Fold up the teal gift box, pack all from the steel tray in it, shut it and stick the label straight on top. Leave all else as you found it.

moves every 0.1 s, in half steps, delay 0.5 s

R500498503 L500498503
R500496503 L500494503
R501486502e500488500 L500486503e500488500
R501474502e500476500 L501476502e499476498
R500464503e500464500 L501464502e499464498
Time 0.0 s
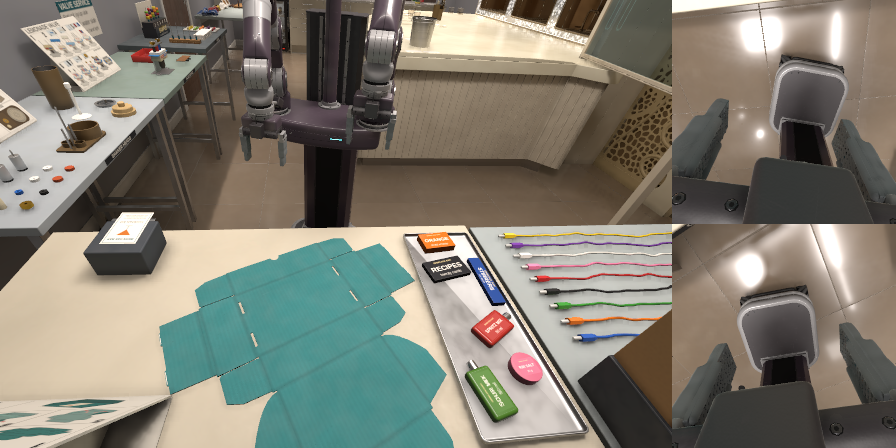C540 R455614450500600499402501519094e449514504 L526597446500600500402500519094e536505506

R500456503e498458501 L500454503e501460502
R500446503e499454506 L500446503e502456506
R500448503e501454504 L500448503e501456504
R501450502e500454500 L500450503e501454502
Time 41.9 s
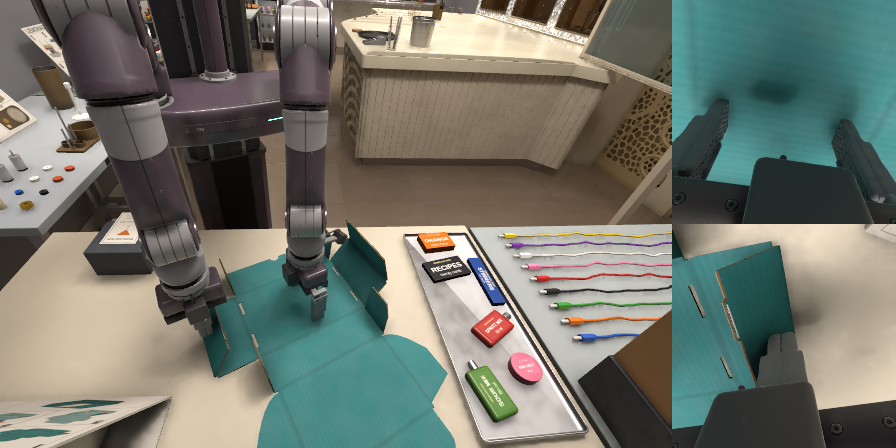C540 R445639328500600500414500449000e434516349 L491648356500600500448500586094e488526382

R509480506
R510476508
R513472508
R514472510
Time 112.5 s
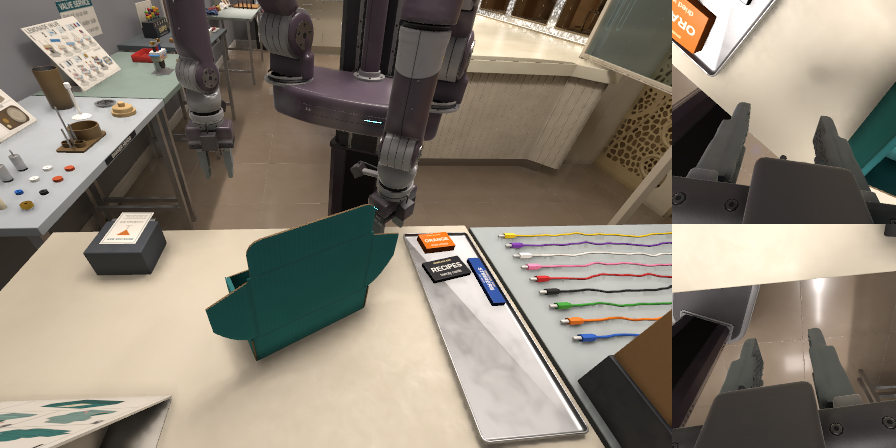C540 R432607416500600500402500482043e439481426 L539621386508597521426520436058e538495382

L634502479487460495500
L636504485487462495500
L635504486487462492500
L634502489489460491500
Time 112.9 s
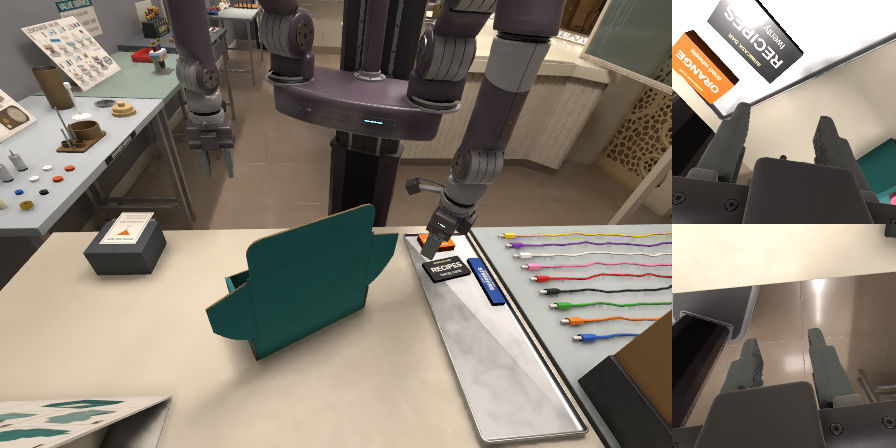C540 R432607416500600500402500482043e439481426 L563622375498598517444513419058e564496377

L632502490491462491500
L596500494494472492500
L543498499
L510498500
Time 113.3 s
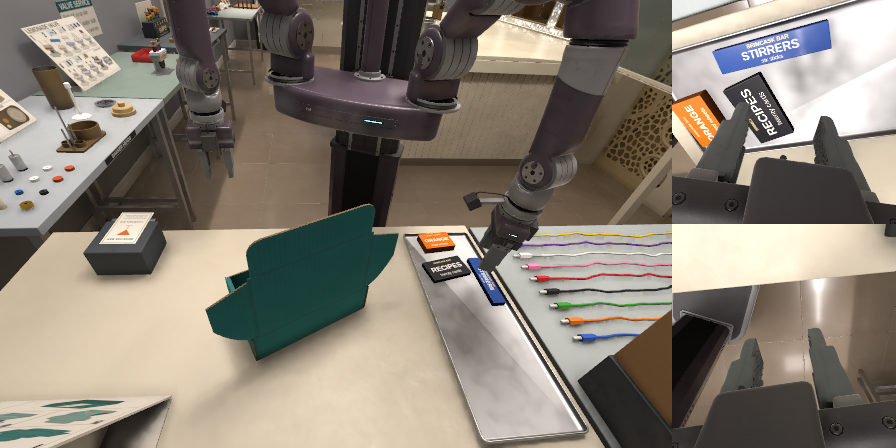C540 R432607416500600500402500482043e439481426 L591623369495600507470505405058e586497381

hold
hold
B500496502
L500498503 B501487507
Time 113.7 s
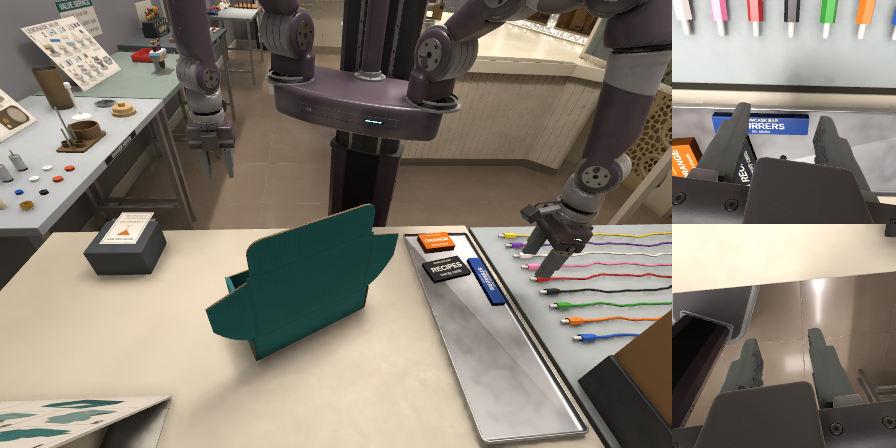C540 R433607416500600500402500482043e439481426 L616623367499600500495500400058e601501387

B503475514
B505463520
B506453525
B506445529
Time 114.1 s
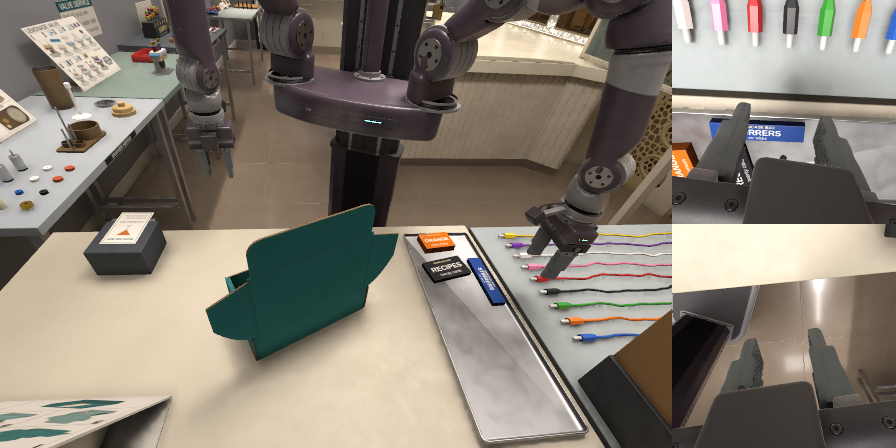C540 R432607416500600500402500482043e439481426 L617623367500600500496500400058e601501387

B507439532
B508436535
B509435535
B508437534
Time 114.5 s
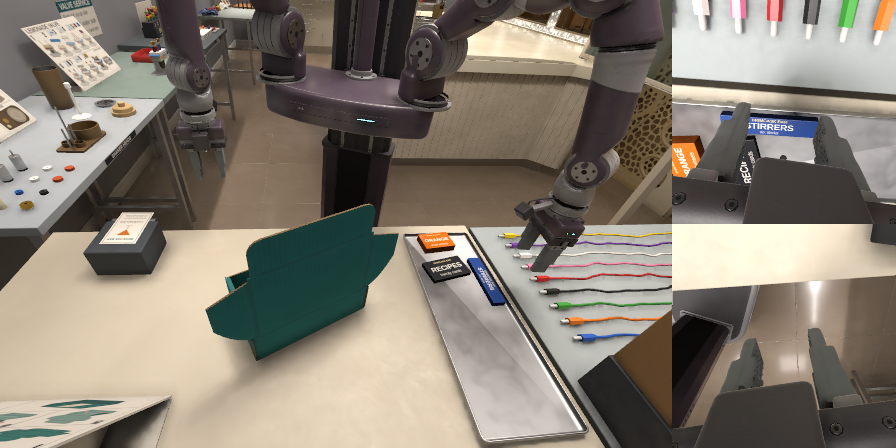C540 R426607415499600500402499478043e431482425 L612624372500600500500500400058e594500392

B507441532
B507446529
B506454525
B504464520
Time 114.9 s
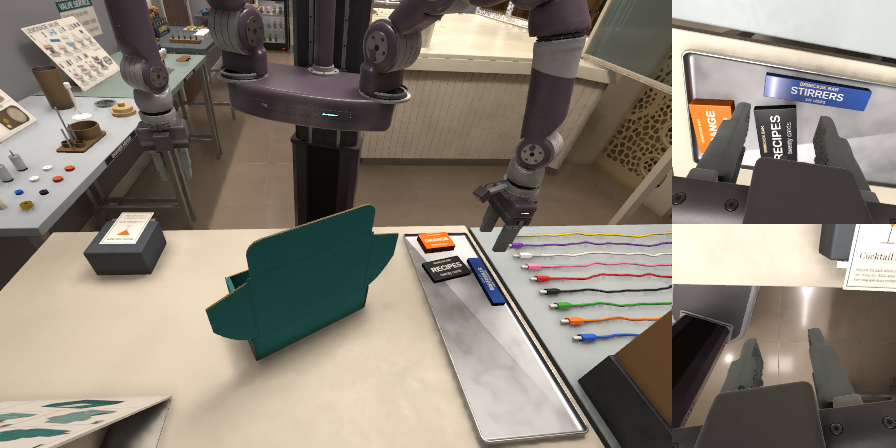C540 R405607411499600500405499469043e411481422 L595623387500600500509500400058e577501405

B502476513
B501488506
hold
hold
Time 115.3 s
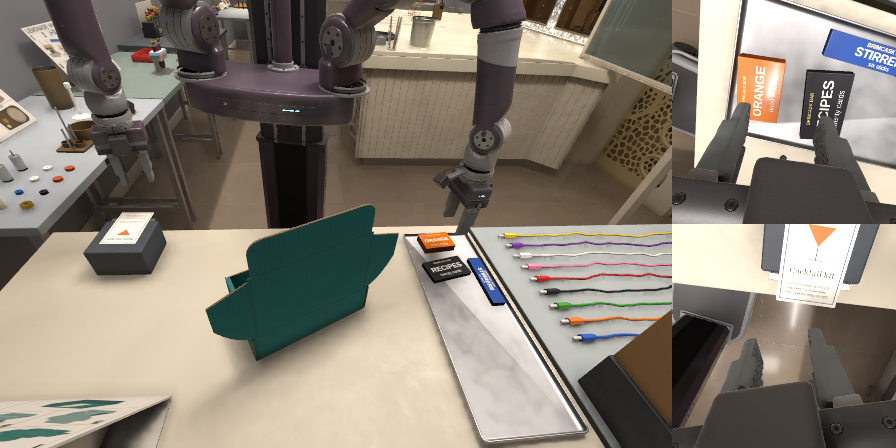C540 R386607405500600500408500460043e391481417 L577623399500600500519500402058e557501415

hold
hold
hold
L511530505500500500512
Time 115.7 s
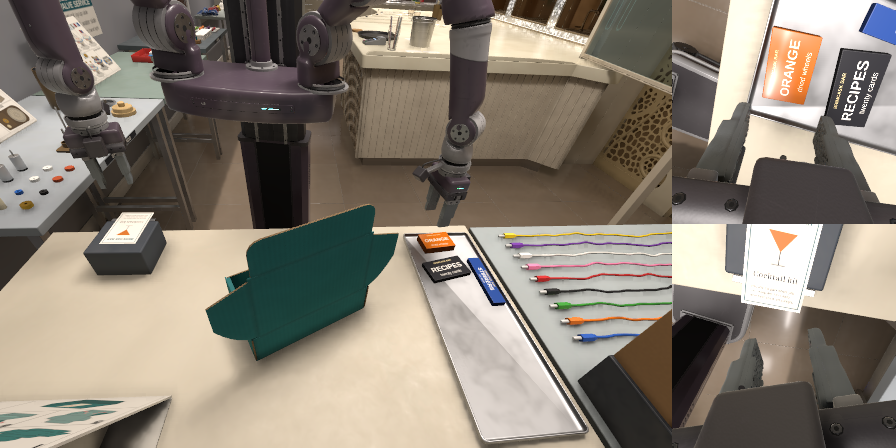C540 R377607402500600500410500456043e382481414 L568623404501600500523500403058e549501420

L526564506
L526582506
L519578506
L508554504
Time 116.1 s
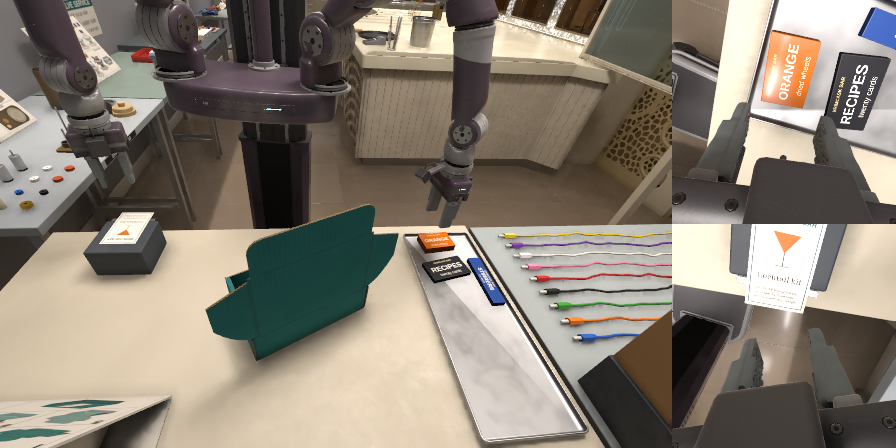C540 R378607402499600500410499456043e382481414 L570624404500600500523500403058e549501419

L500528503
L497516502
L500514503
L500508503
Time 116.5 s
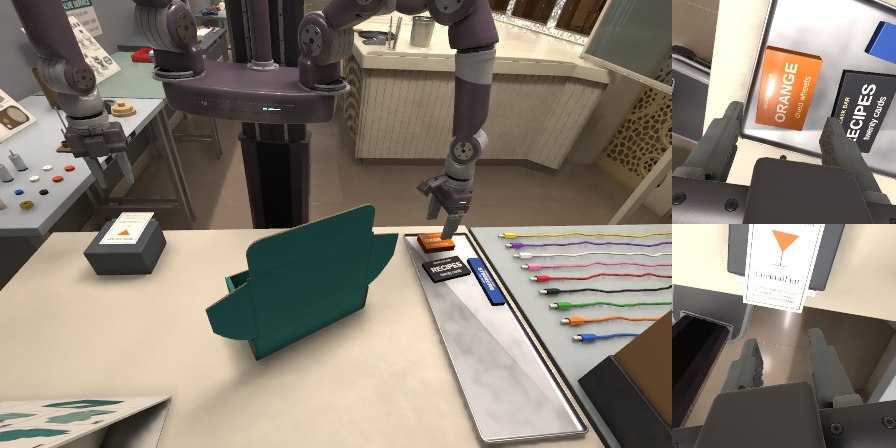C540 R378607402500600500410500456043e382481414 L573632405500600500523500403070e554511418

hold
L498498501
hold
hold
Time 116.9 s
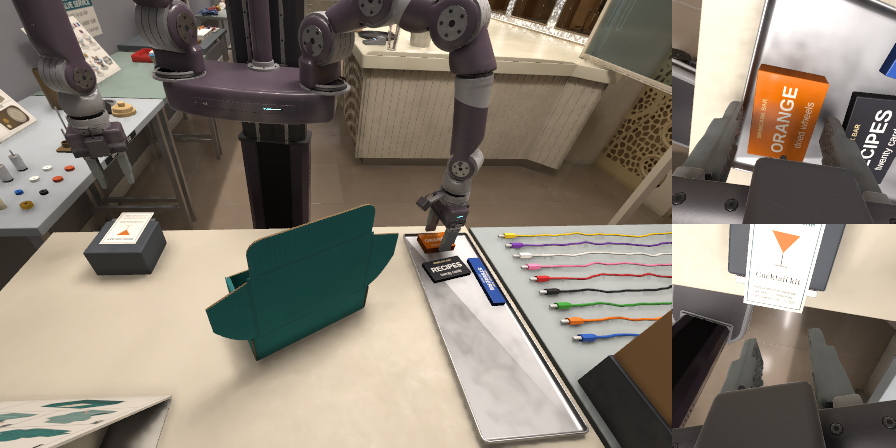C540 R378607402500600500410500456043e382481414 L574643405500600500523500403070e556520418

hold
L498498504
L496496505
hold
hold
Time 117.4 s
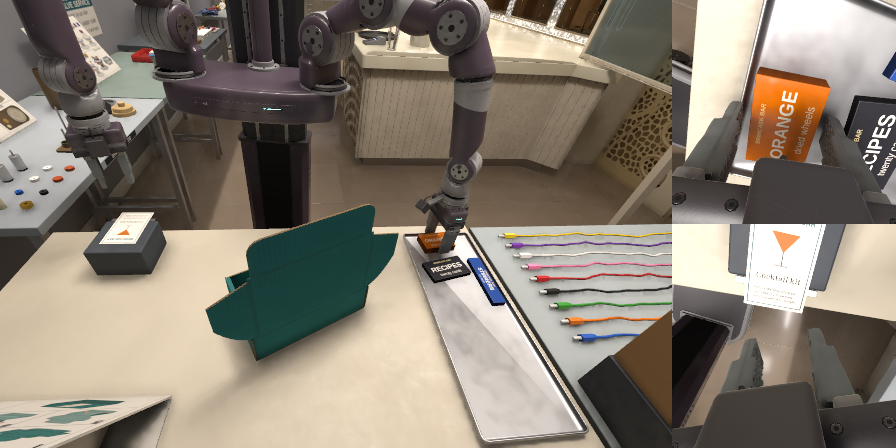C540 R378607402500600500410500456043e382481414 L575645405500600500523500403070e556521417

hold
L498498501499500498460
L498498501499500498460
L498498501500500500460
L500498503500500500490
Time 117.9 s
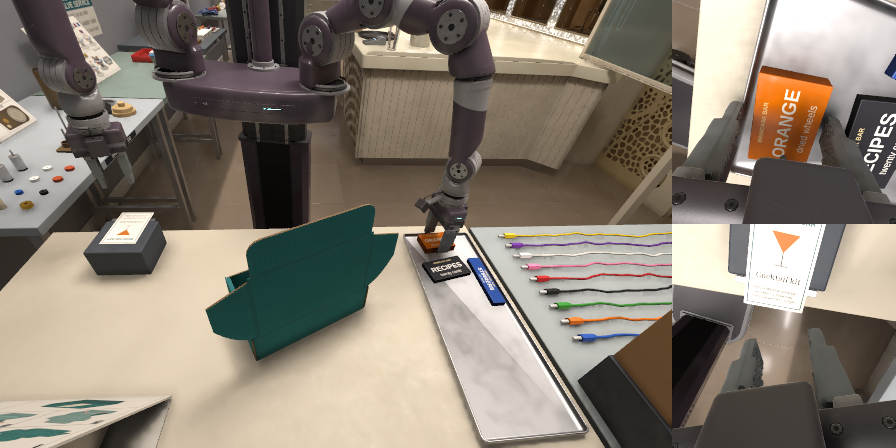C540 R378607402500600500410500456043e382481414 L574645405500600500523500403070e556520418

L493472497500504500490
L483424493500512500490
L453410479500530500500
L412434464502554503500
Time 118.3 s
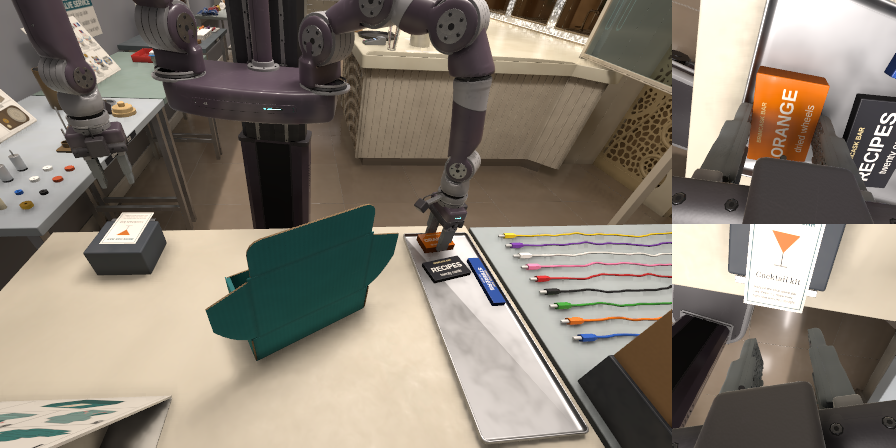C540 R378607402500600500410500456043e382481414 L574645405500600500523500403054e556520418

L385458451503570505500
L377468447503574505500
L376470445502574506500
L376470448503574508500
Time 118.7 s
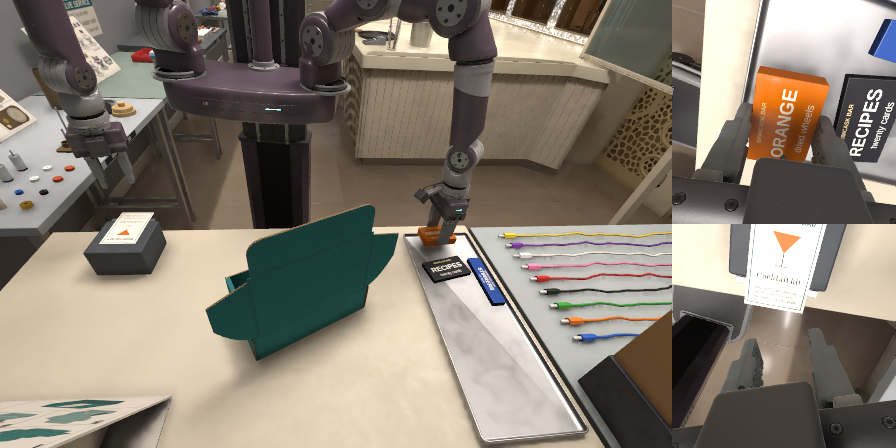C540 R378607402499600500410499456043e382481414 L572635404501600500516499401054e554514418

L377474447501568504500
L378480441496556501500
L379486436493542500500
L382492429494528502500
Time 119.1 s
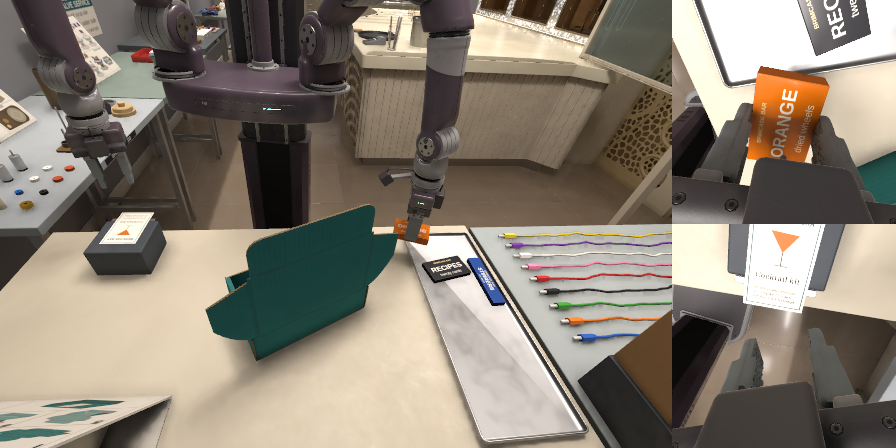C540 R378607402500600500410500456043e382481414 L549626393500600502467502406054e538502409

L386498424496518501500
L387500423497514502500
L386500424498512504500
L386502424500510503500
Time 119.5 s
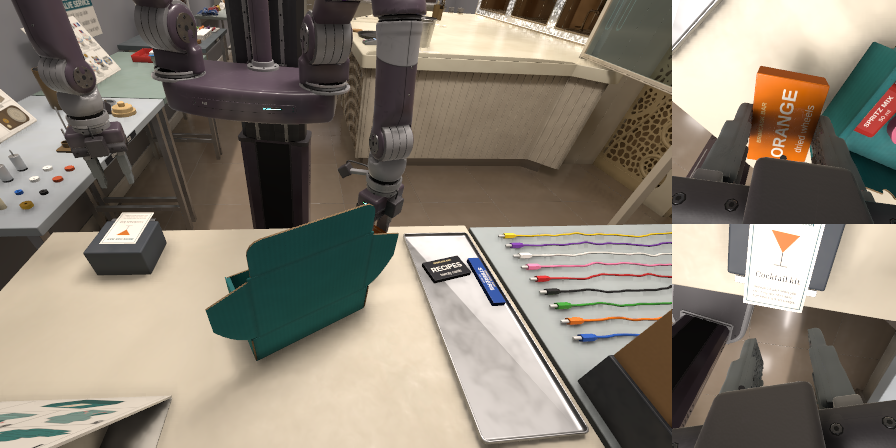C540 R378607402500600500410500456043e382481414 L523621380500600502429502430054e519497400

L388502424498510501500
L388500424498512501500
L413500441498510501500
L456500472
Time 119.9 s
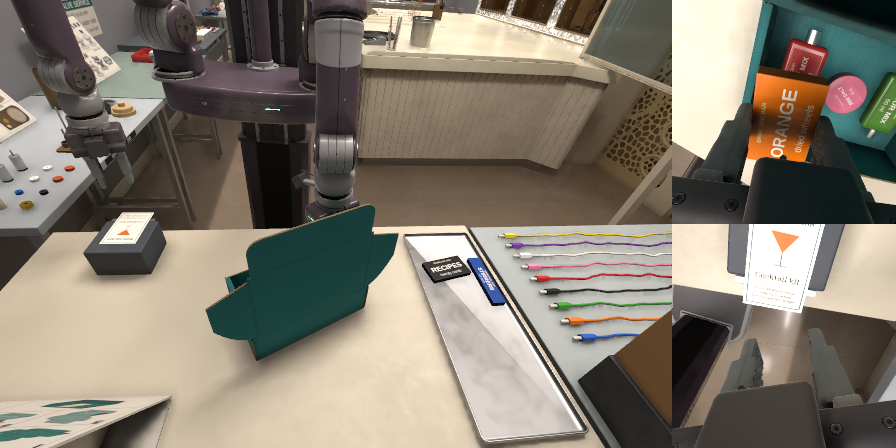C540 R378607402500600500410500456043e382481414 L500621364501600500420501440054e500499393

hold
hold
hold
hold
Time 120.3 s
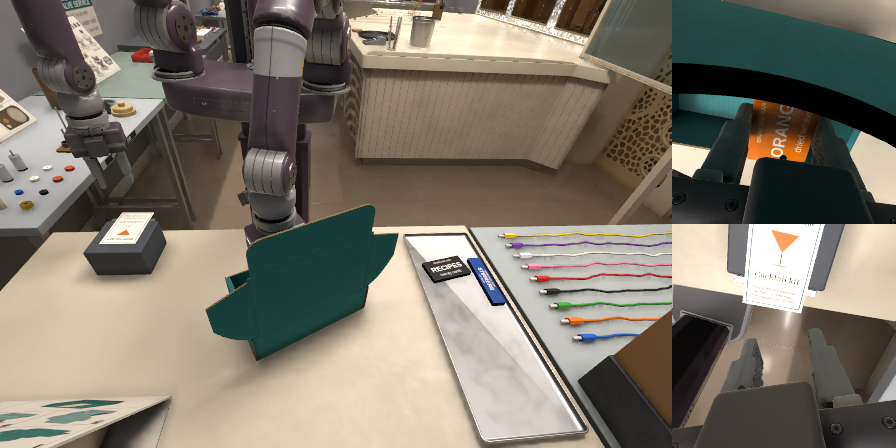C540 R378607402500600500410500456043e382481414 L476622347501600500415501447054e484507389

hold
L502500499
hold
hold
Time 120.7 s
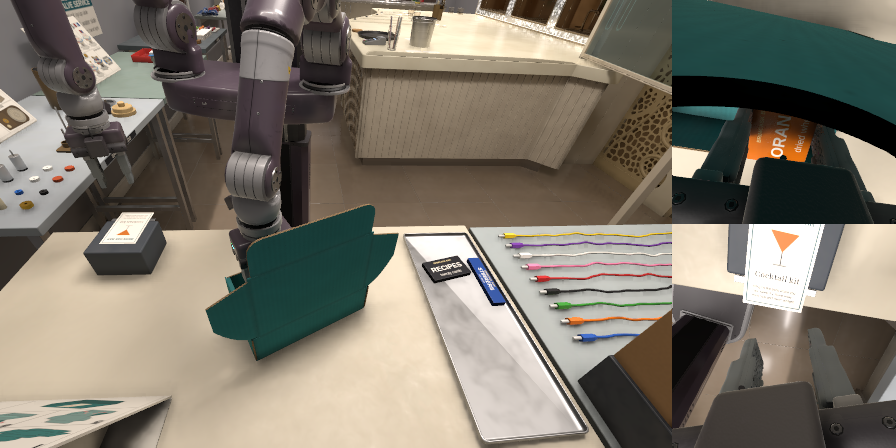C540 R378607402500600500410500456043e382481414 L474622345501600500415500448054e481509388

hold
L500524500
L499550498500500503500
L500562500
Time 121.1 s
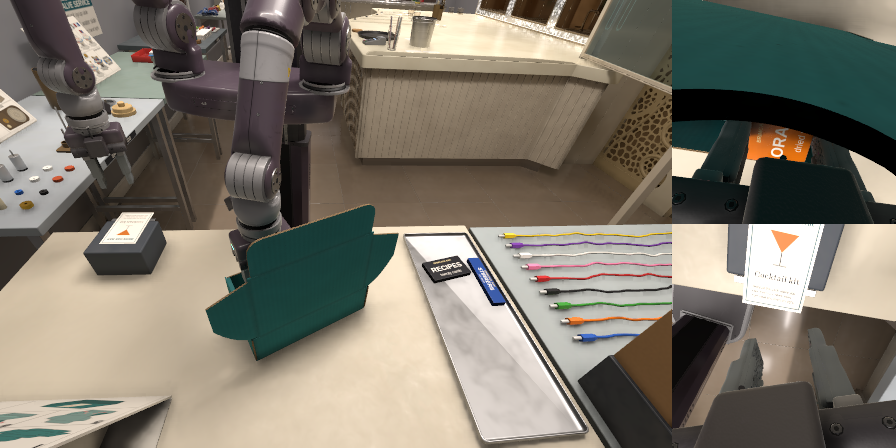C540 R378607402500600500410500456043e382481414 L474622345501600500415500448054e481509388

L500560500
L501550502
L500538503
L500526503
L501516502
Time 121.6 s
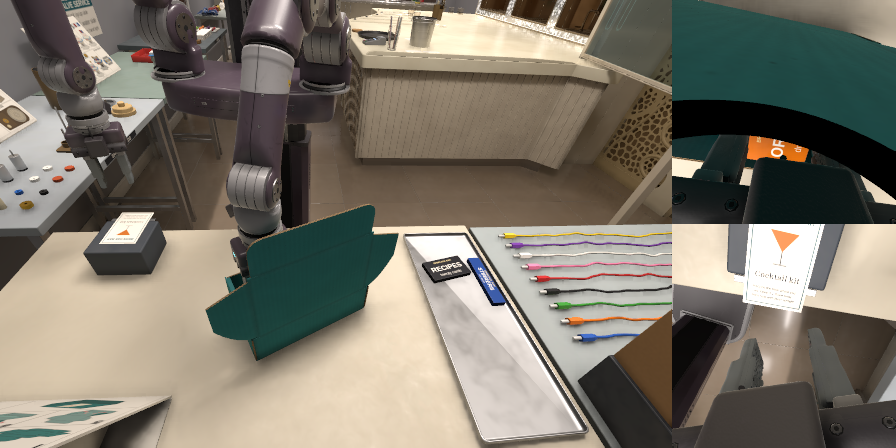C540 R378607402500600500410500456043e382481414 L473627345500600500415500448054e481514386

hold
L501504502500500500500
hold
hold
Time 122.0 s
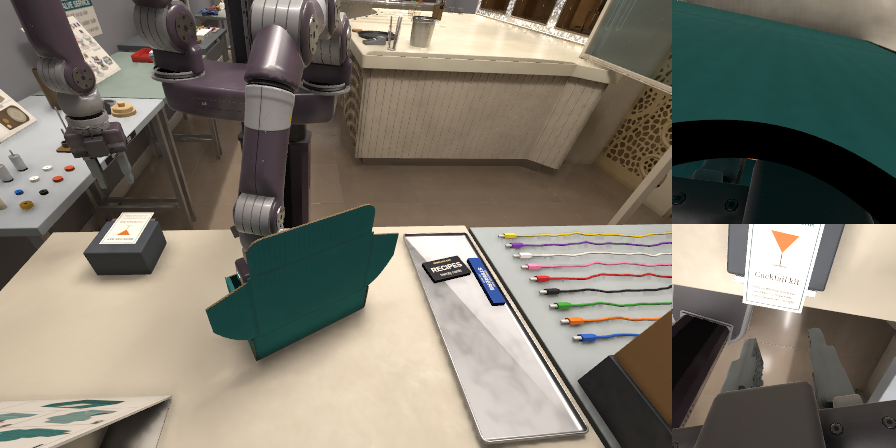C540 R378607402500600500410500456043e382481414 L473639345499600500415499448054e481523384

L501498502
hold
hold
hold
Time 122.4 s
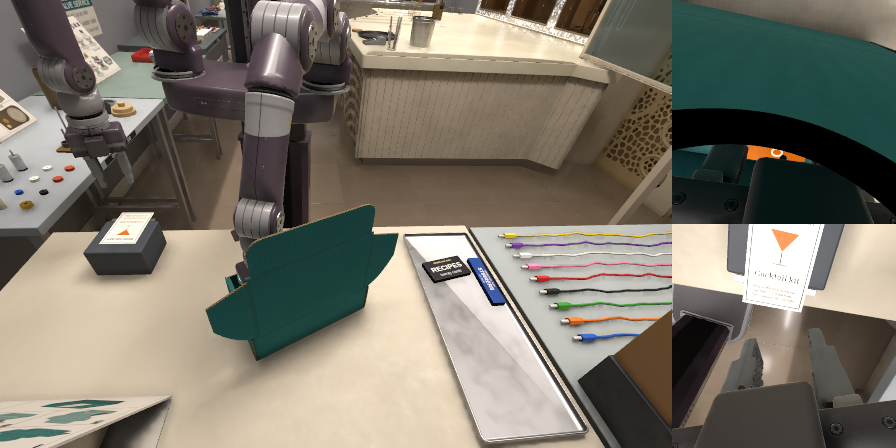C540 R378607402500600500410500456043e382481414 L473640345500600500415500448054e481525384

L501500502500500500510
L501500502500500500509
L501498502
L501486502
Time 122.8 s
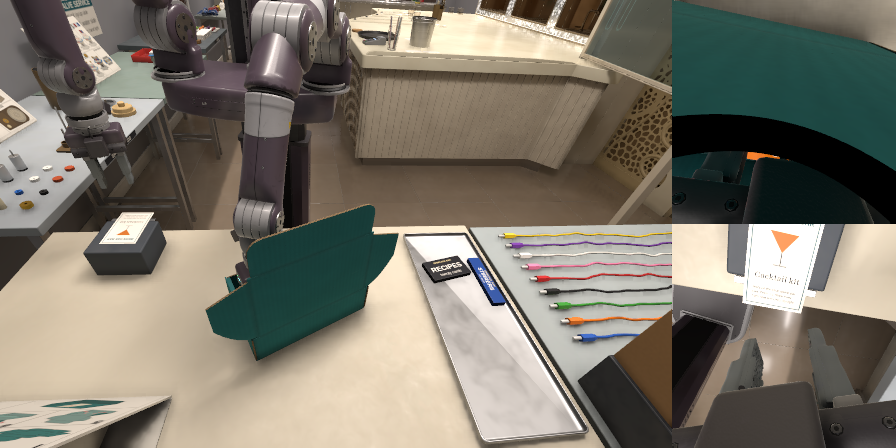C540 R378607402500600500410500456043e382481414 L473640345500600500415500448054e481525384

L502472503
L501450504
L502432503
L518422512500498500500
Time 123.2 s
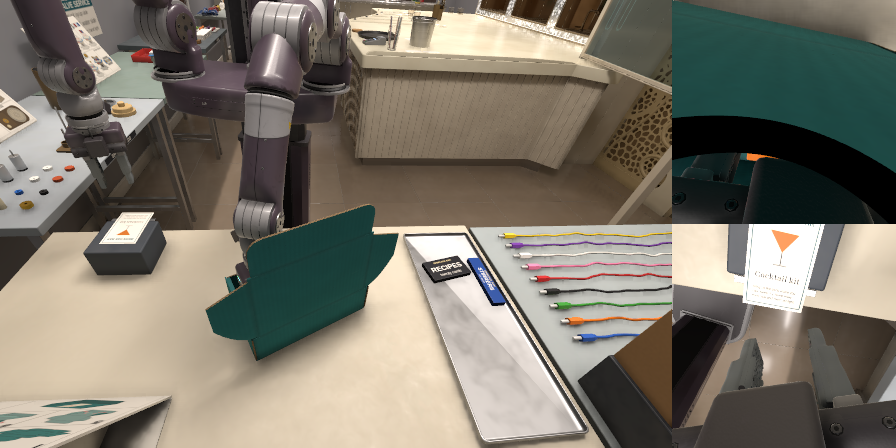C540 R378607402500600500410500456043e382481414 L473641345500600500415500448063e481525384

L540422526
L567446543500494500500
L593478560503492500500
L607498566503490500500
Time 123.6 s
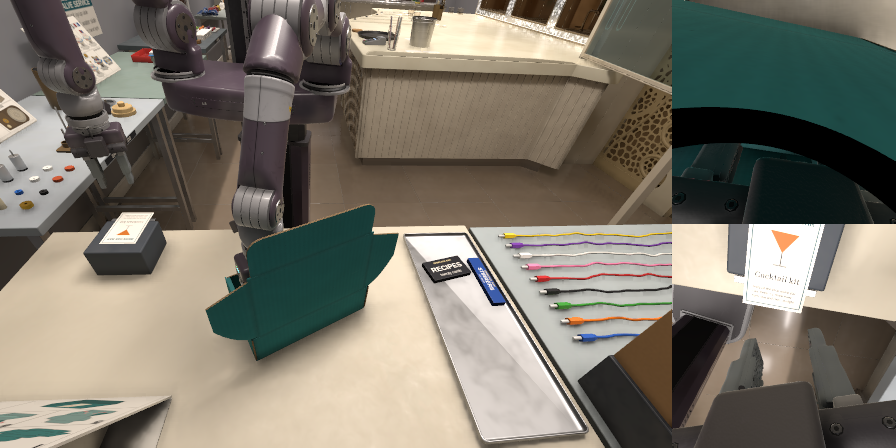C540 R378607402500600500410500456043e382481414 L473633345500600499415500448063e481520385

L610502567502490499500
L609502568502492499500
L607500569502492499500
L607500569500490497500
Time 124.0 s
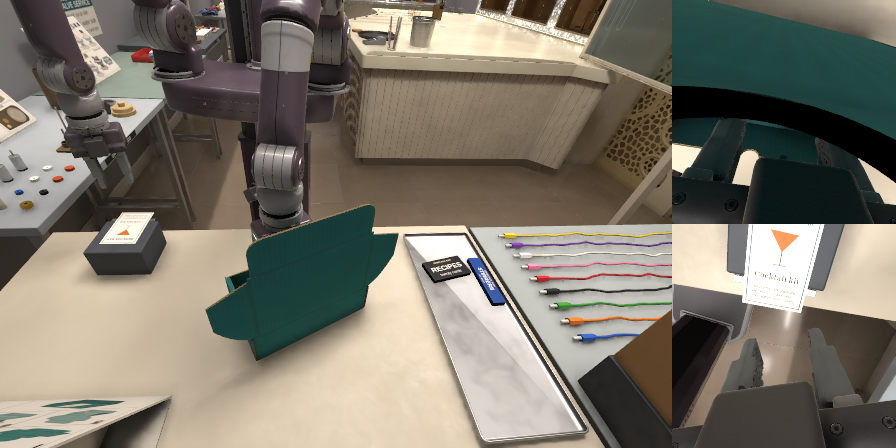C540 R378607402500600500410500456043e382481414 L484620351500600499416499445063e486505389

L609500568500490497500
L609500568503490500500
L609500565504490499500
L614502545502482499500
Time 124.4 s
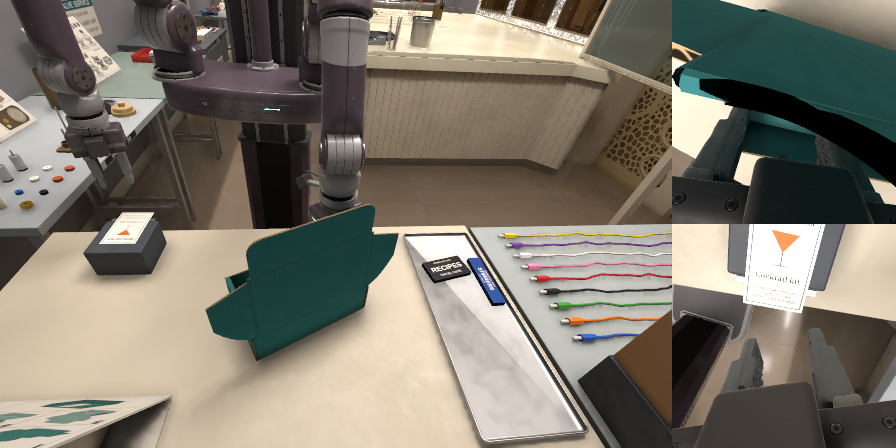C540 R378607402500600500410500456043e382481414 L506620365499600499420499440063e501499394

L619502517500470497500
L617502482500460497500
L607504454500450497500
L591506456500440497500
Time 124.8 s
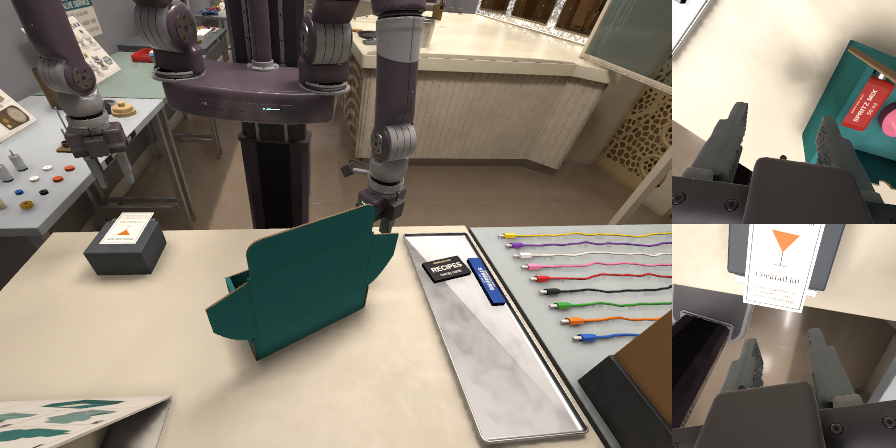C540 R378607402500600500410500456043e382481414 L529620379498600500425499434063e518497400

L572508477500432497500
L552510501499428496500
L537510518499426496500
L529510528499424498500
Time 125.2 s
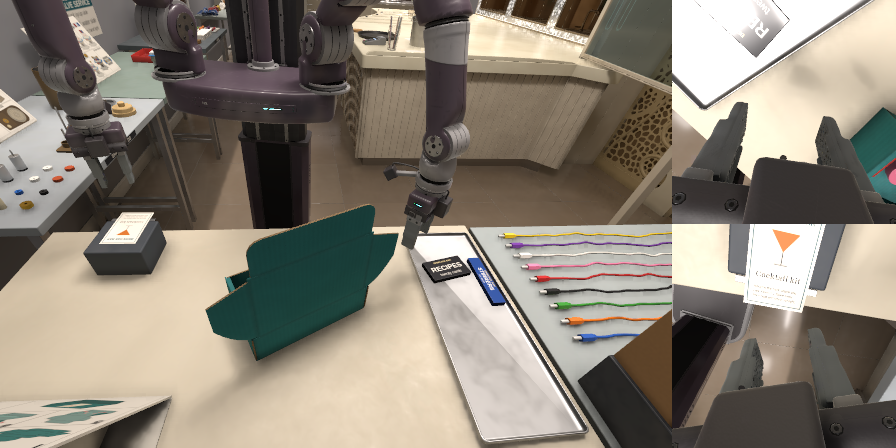C540 R378607402500600500410500456043e382481414 L553621380499600500442499418063e534500405

L526510530499428498500
L518508522499452498500
L506502508500480500500
hold
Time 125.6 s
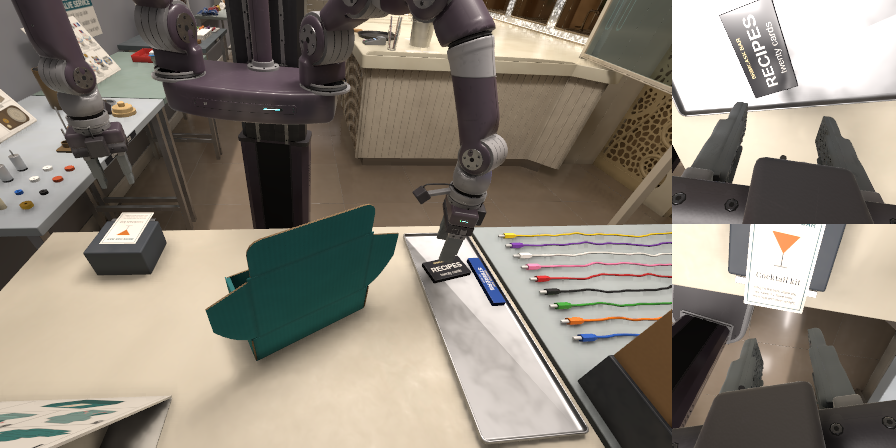C540 R378607402500600500410500456043e382481414 L567623376500600500489500401063e541507405

hold
hold
hold
L498498504
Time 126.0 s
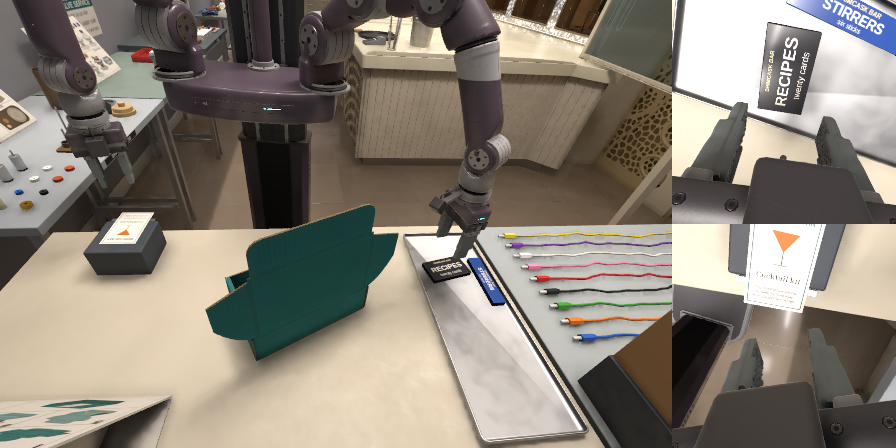C540 R378607402500600500410500456043e382481414 L572626381500600499531499405063e545509408

L496496505
hold
hold
L498498501
hold
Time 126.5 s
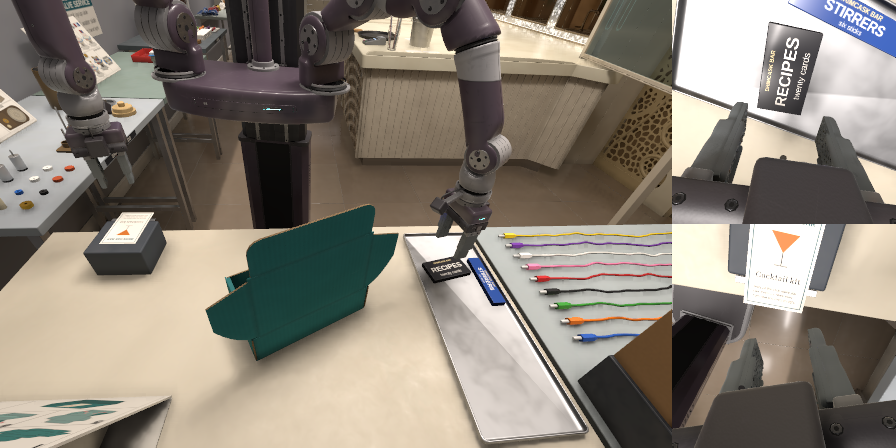C540 R378607402500600500410500456043e382481414 L572626380500600500532500405063e545509408

L502510503500500500513
L515542507
L523570508
L522582507
L515572504
